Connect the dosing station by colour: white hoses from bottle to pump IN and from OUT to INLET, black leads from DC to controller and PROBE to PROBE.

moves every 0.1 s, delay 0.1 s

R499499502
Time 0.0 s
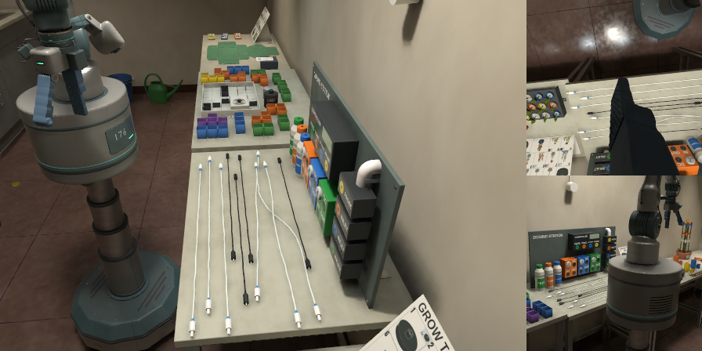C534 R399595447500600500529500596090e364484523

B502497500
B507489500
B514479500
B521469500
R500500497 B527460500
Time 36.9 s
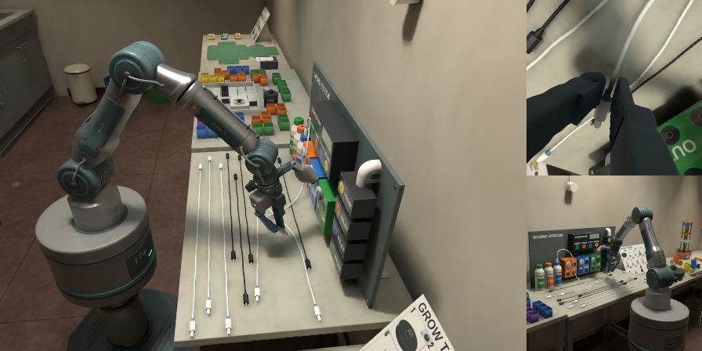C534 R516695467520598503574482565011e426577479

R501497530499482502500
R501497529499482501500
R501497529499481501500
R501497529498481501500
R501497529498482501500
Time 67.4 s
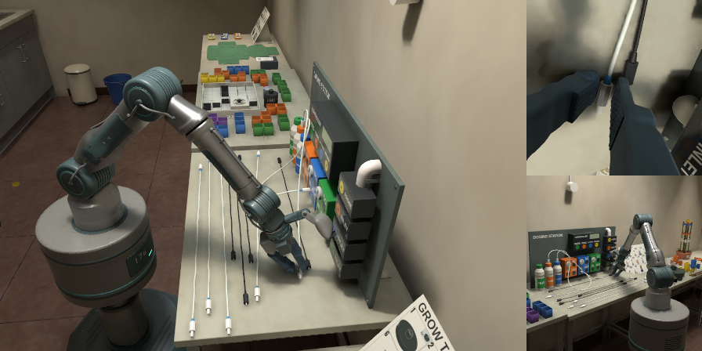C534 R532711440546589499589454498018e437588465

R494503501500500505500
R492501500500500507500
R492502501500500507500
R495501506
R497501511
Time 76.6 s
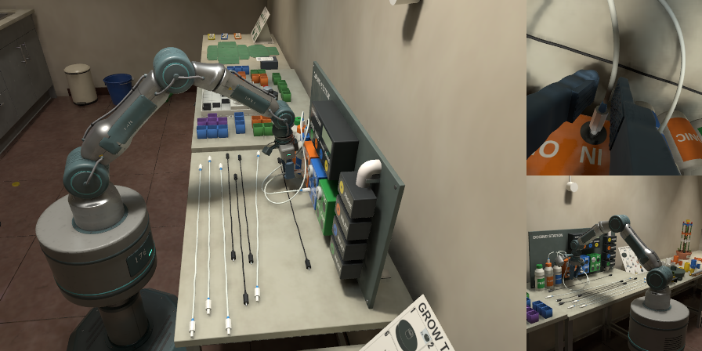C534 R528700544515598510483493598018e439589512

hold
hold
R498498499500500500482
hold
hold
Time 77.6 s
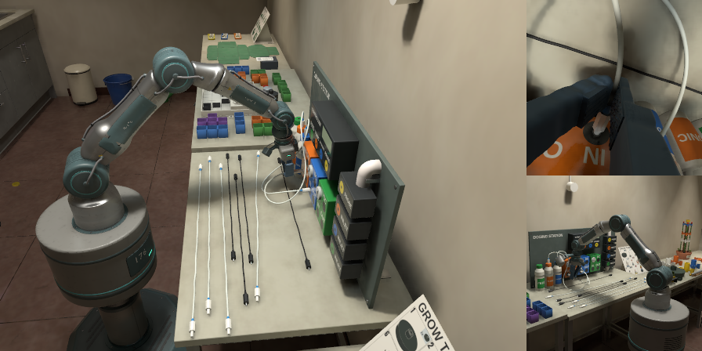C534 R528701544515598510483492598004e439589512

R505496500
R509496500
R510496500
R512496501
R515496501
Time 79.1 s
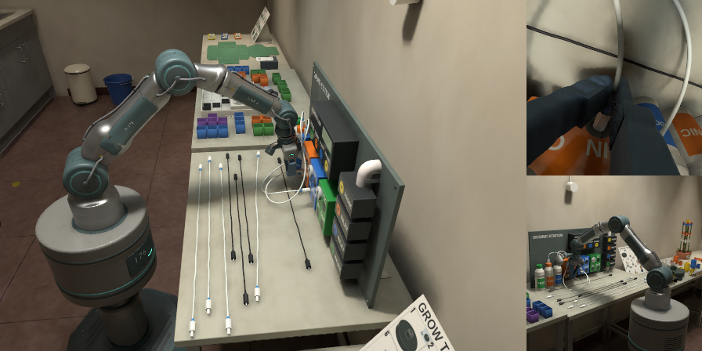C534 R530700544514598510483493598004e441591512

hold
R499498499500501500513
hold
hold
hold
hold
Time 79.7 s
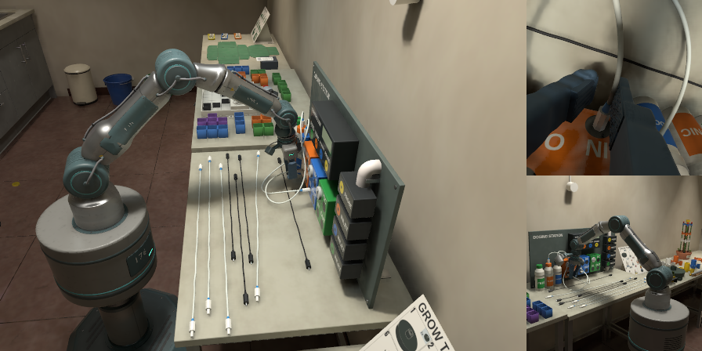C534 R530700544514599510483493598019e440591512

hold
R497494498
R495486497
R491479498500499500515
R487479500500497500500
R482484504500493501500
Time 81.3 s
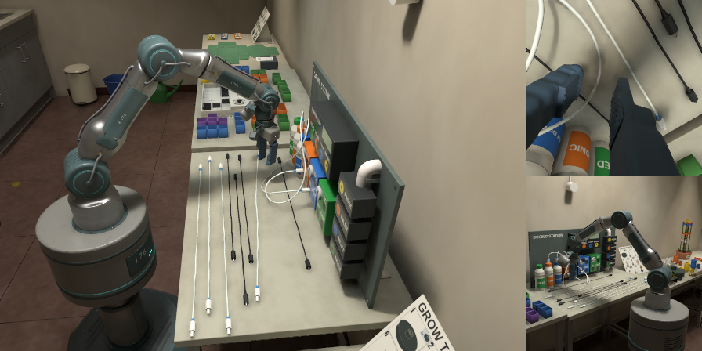C534 R503692560496599509433490574034e429583518

R485500526501483505500
R488499527501483504500
R491499527501483504500
R493499528501483505500
R497500528502483505500
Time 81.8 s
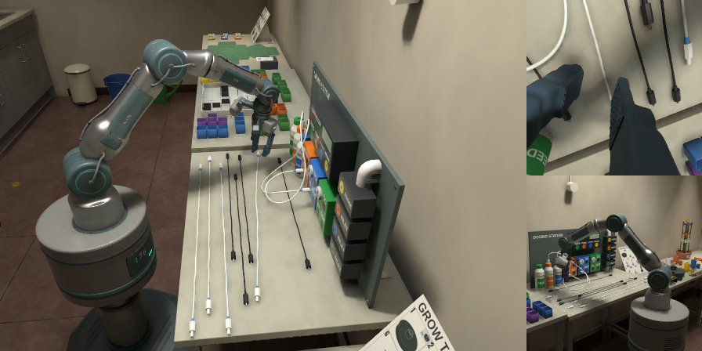C534 R496692575484599507414483547034e431588526

R499500528502483504500
R501500527502483504500
R502502526502483505500
R503505523502484505500
R501510520502487503500
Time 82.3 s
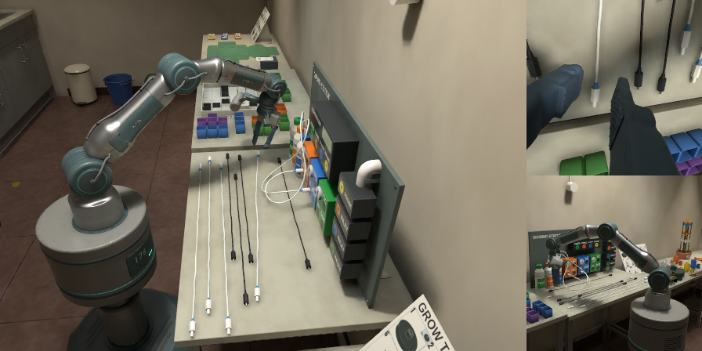C534 R497693590474596503405474516034e439602537

R499515516501493502500
R498519511501497501500
R497519505
R497513502
R498505500
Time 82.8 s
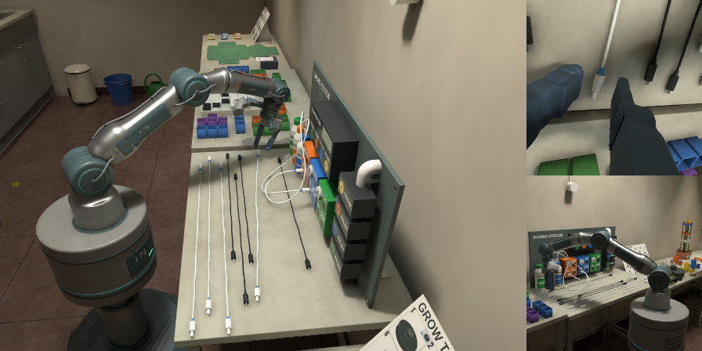C534 R498702598469595501405469503034e443614543

hold
hold
R499508500500500500484
R499517500500501500500
R498519500
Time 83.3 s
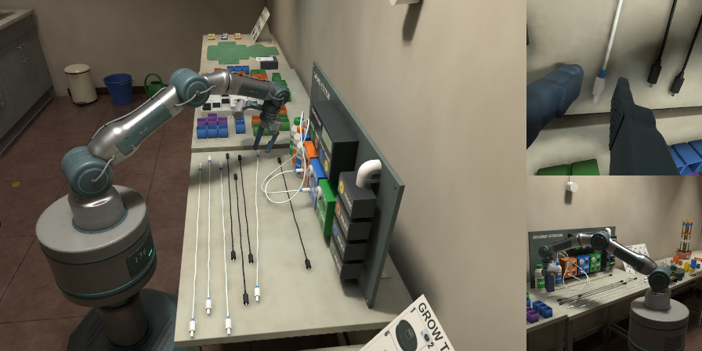C534 R498705598470595501405470503031e443615544

R497514499
R496511499
R495509499
R497507499
R499503500
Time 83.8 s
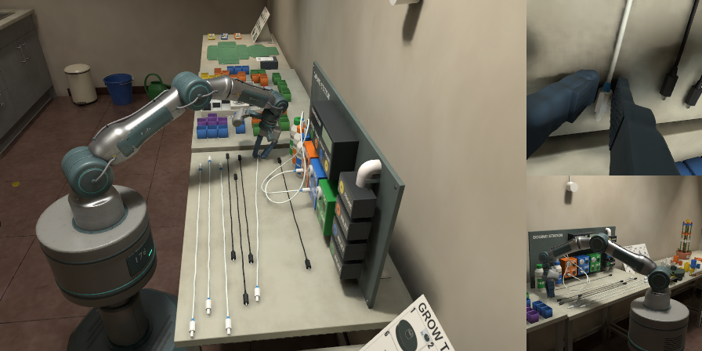C534 R496714598469595501405469504018e444618545

R498503500500500500483
hold
hold
hold
hold
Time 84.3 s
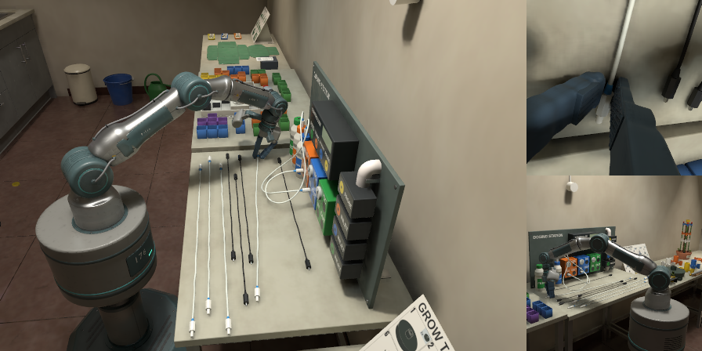C534 R497714598470595501405470504012e444618545

hold
R498497499
R498488499
R498479499
R499476499
R499483499
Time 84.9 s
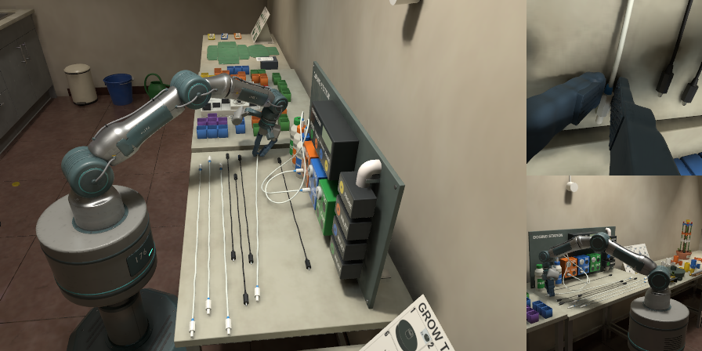C534 R496710598470595501405470504012e443616544

R499491500
hold
hold
hold
R500490498495496496500
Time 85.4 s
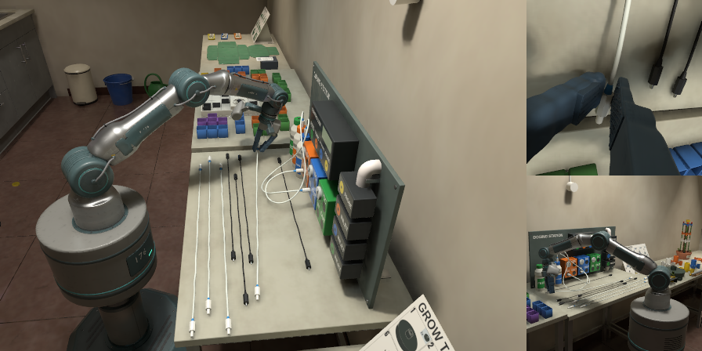C534 R496706598470595501405470504012e443615544

R502481497490493493500
R502476497488491491500
R503476496487490491500
R503475496487489490500
R503475497487489490500
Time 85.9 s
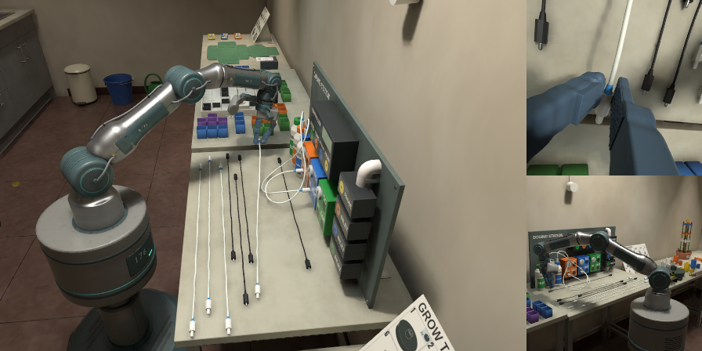C534 R498696597484596479402482494012e438614549

R503474497487490490500
R504474497487490490500
R504474497487489490500
R504474497488489490500
R505474497488489490500
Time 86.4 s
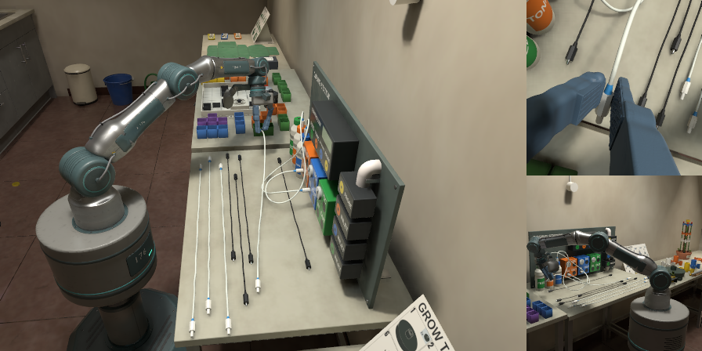C534 R501681596510588454403498475011e430613556

R506474498488489490500
R506474498488489490500
R506474499488489490500
R508474499488489490500
R509475499488489490500
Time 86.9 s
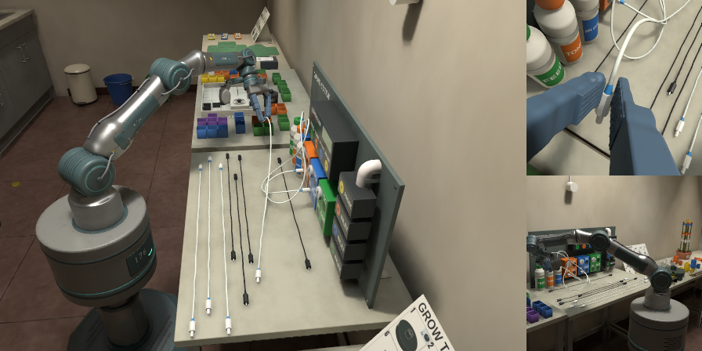C534 R505669595533574441410505456011e425611559

R510475499488489489500
R511475500489489489500
R513476501489488490500
R515478501489488490500
R516480502489488489500
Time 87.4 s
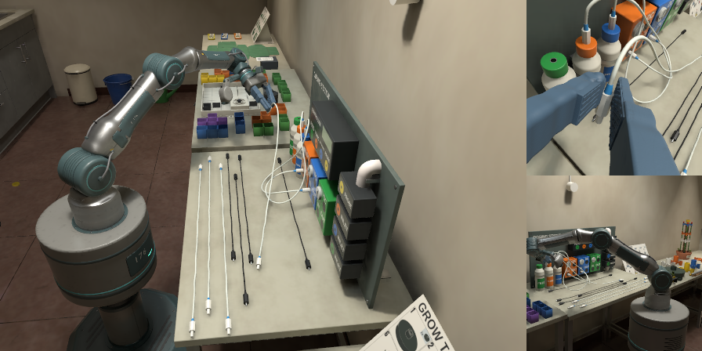C534 R512656596558552437423509436011e420607560

R518482502489489489500
R521486503489489489500
R524491503489488489500
R524495503490488489500
R522499504490488489500
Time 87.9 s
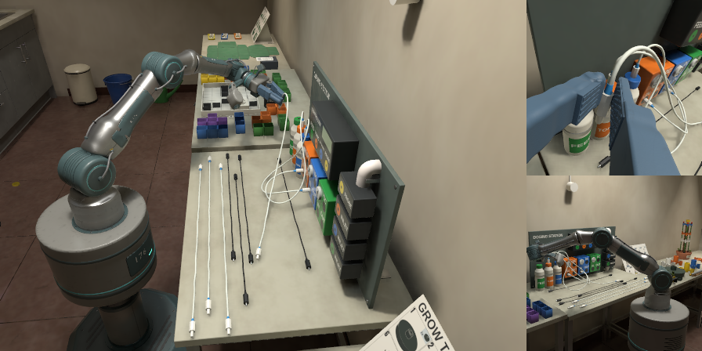C534 R525649597579526444441507420011e419606560

R521502504490488489500
R521504503490488490500
R520505500492491492500
R518506499495493494500
R516508498497496497500
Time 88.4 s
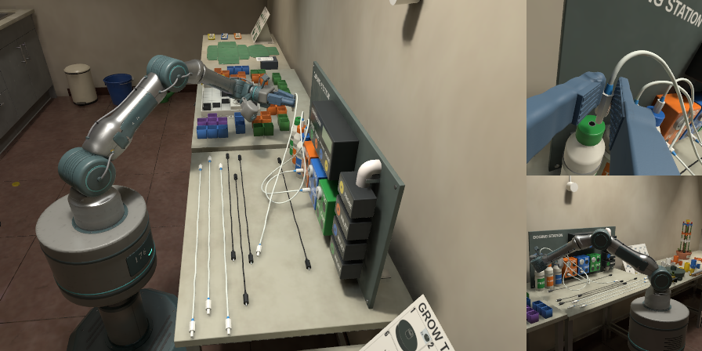C534 R537652599591503458458500409011e423608559

R513507496
R507504497
hold
hold
hold
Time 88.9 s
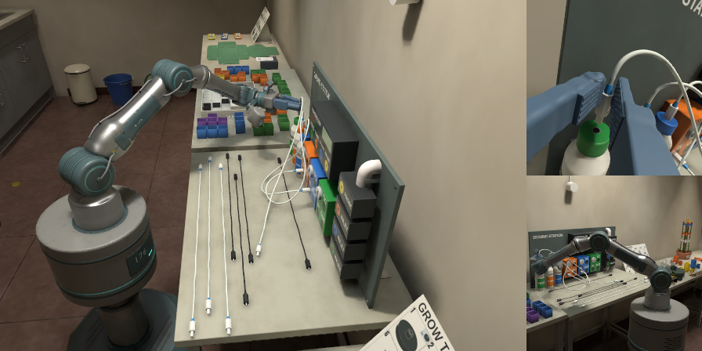C534 R542655598592501461461499408011e427612558

R499498499
hold
hold
hold
hold
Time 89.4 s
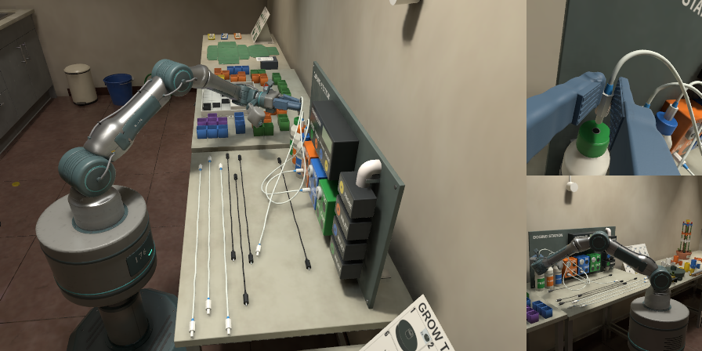C534 R542655598592501461461499408011e427612558

R499501499
R499503499
R499504499
R499504498
R499504498
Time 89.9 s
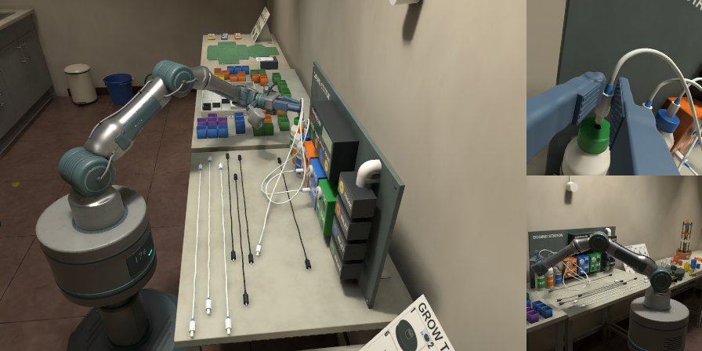C534 R542657598592501461461499408011e427612559

R499504499
R499504499
R499504499
R498504499
R499505499
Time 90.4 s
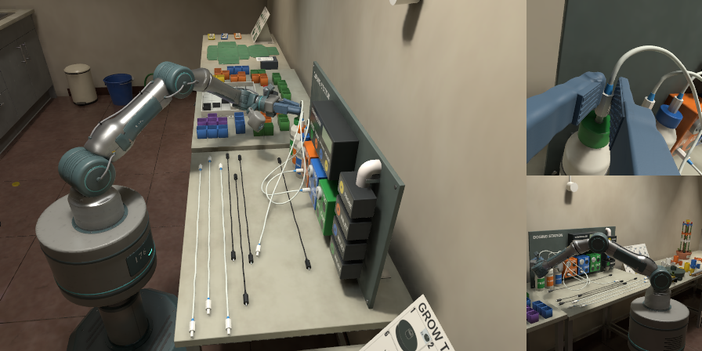C534 R542660597592500461461499408011e428614559

R499505500
hold
hold
R499507499
R499510499
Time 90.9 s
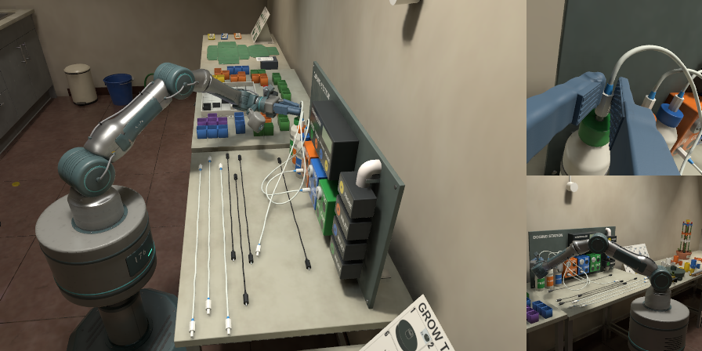C534 R542661597592500460460499408011e428615559

R499512499
R499515500
R499518500
R500521500
R500521500
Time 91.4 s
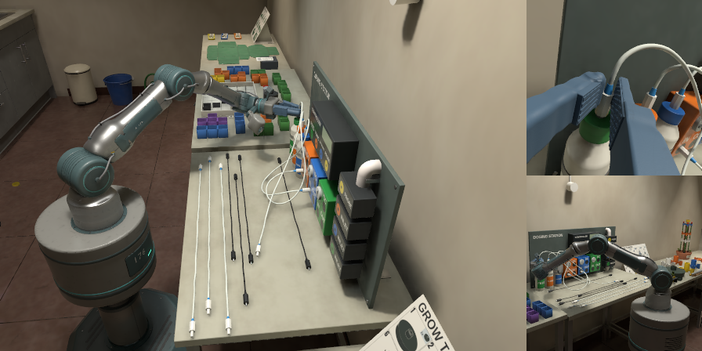C534 R542662597592498460460501408011e429617560

R500516500
R500511499
R500506499
R500501499
R499497499
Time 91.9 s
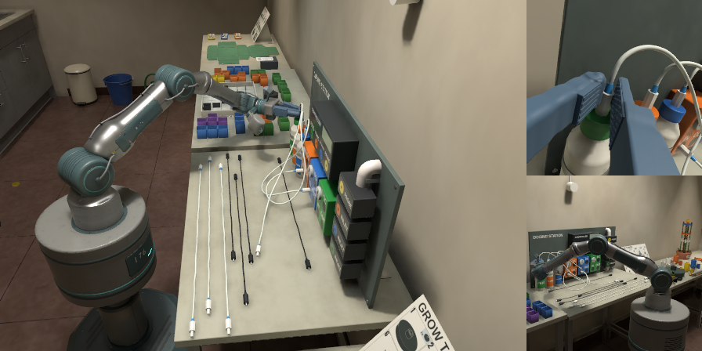C534 R542663598592499460460499408011e429617560

R499496499
hold
hold
R499496499501500500510
R499496499501500499508
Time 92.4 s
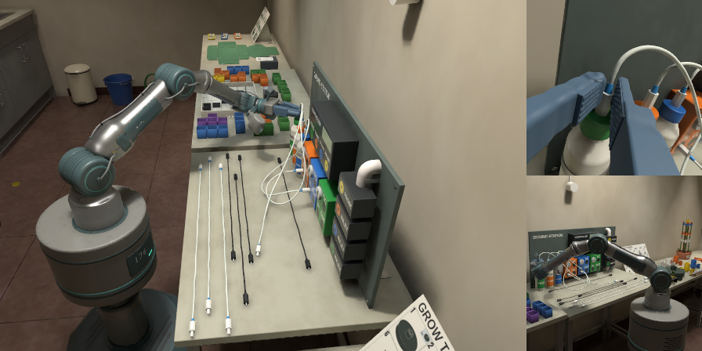C534 R542663598592501460460499408011e428615560

hold
hold
R497498500
R495498500
R489497501
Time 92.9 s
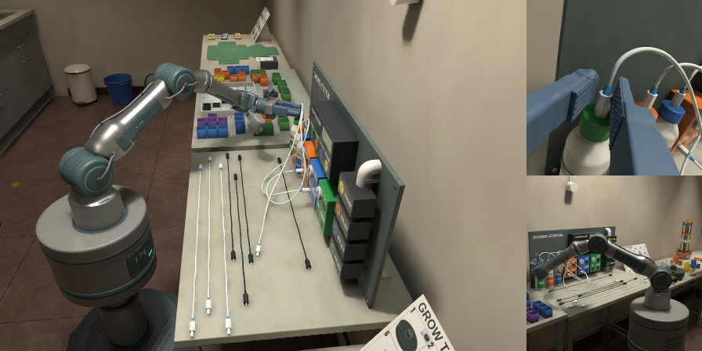C534 R542662597592500460460499408019e428615560

R482496504
R478496502502501501515
R478498495506503502500
R481499486510505503500
R483500480513508504500
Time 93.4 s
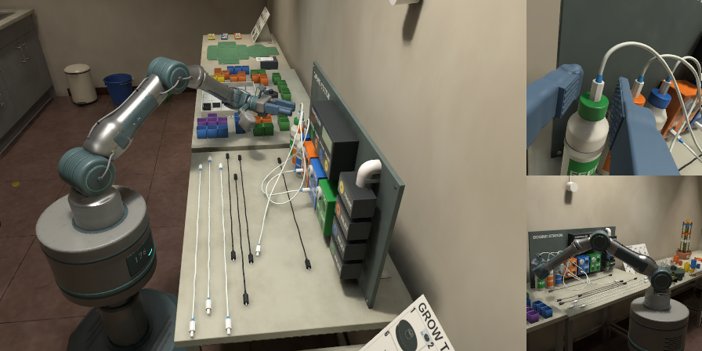C534 R531661596590506457457506410034e423608559

R484500477515509504500
R483501477516509503500
R484500477516510503500
R484500477516511503500
R485501477516511502500
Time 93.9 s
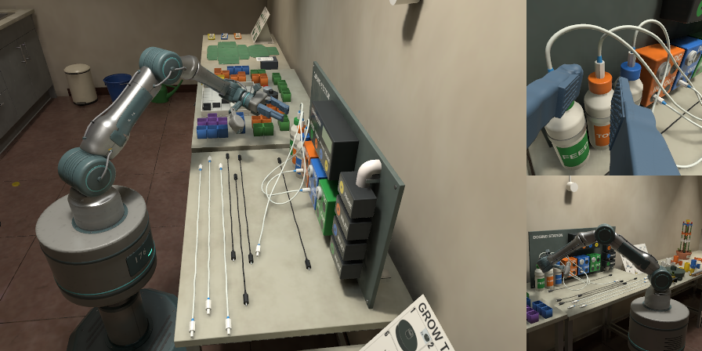C534 R524662586582522447443526422034e420601555

R485501477515511502500
R486501477515511501500
R487501478515511501500
R487502478514511501500
R487501478514512500500
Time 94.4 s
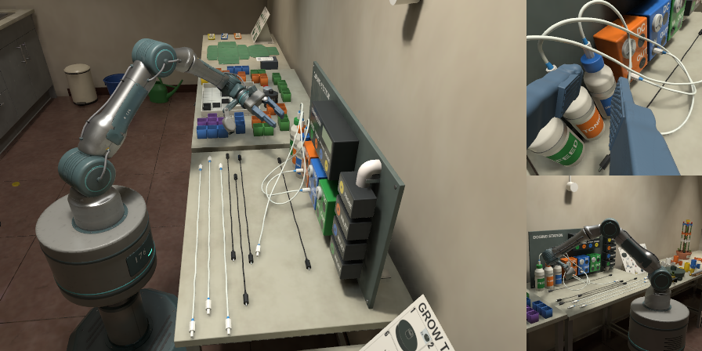C534 R516664574570540441429545446034e417592548

R487501478514513499500
R488501478514513499500
R489502478514512499500
R489502479514512499500
R489502479513513499500
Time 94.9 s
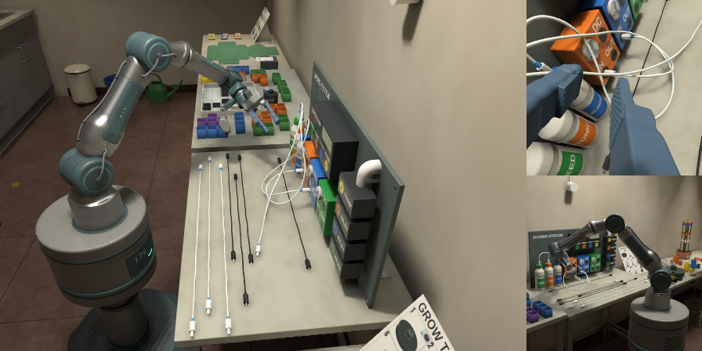C534 R510665562558554439422558477034e416586541

R490502479513514499500
R490503479513513498500
R491502479512513498500
R491502479512514498500
R492502479512514497500
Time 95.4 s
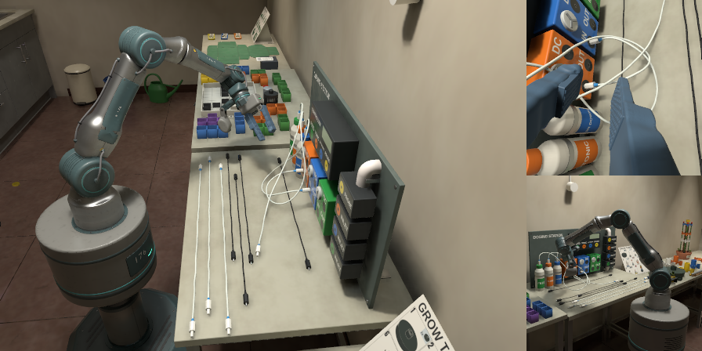C534 R505667551545567440423562512034e414580533

R492503479512514497500
R492503479511514497500
R493503480511514497500
R494503480511515497500
R494503480511515497500
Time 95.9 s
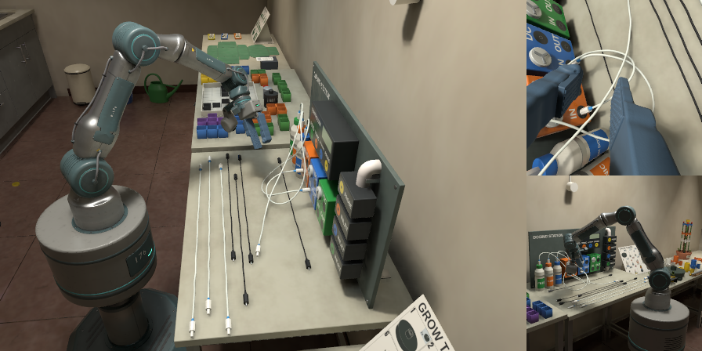C534 R501670540534577446435561545034e413575525

R494503480510515497500
R495503480510515497500
R495503481510515496500
R496503481510515496500
R496503480509515496500
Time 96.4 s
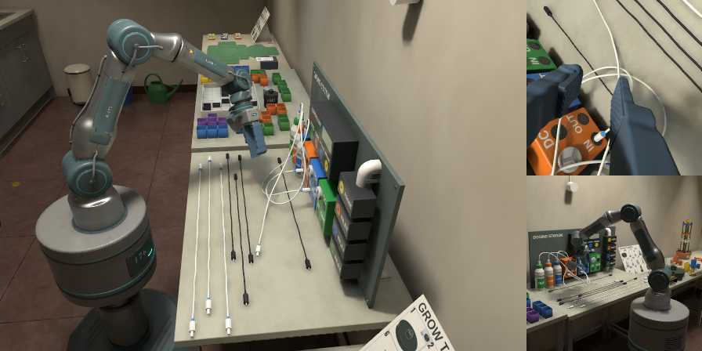C534 R498673529524585454459552575034e411571515

R497504480509515496500
R497504481509515496500
R497503481509515497500
R497504481509516497500
R498504481509516496500
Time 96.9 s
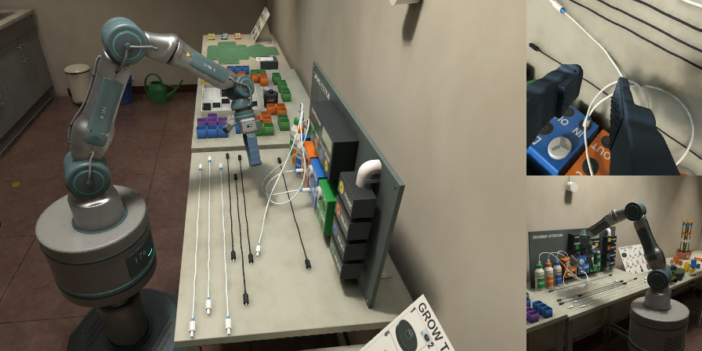C534 R497676518518591463487540591034e410569508

R499504482508516496500
R499504482508516496500
R499504482508516496500
R499504481508516496500
R499504482508516496500
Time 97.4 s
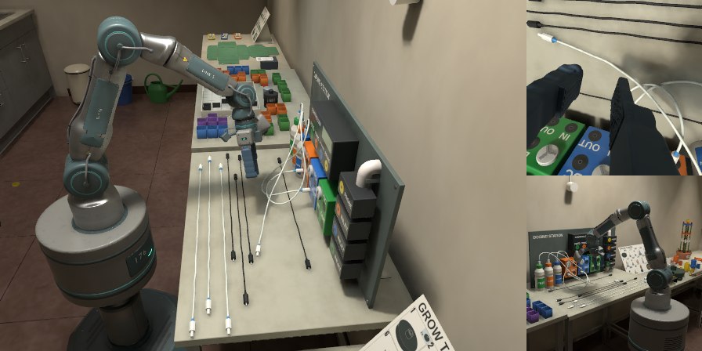C534 R497678510516594471516526595034e409568503

R500504482507516496500
R501504482507516496500
R501504482507516496500
R501504482507516496500
R501504482507516496500
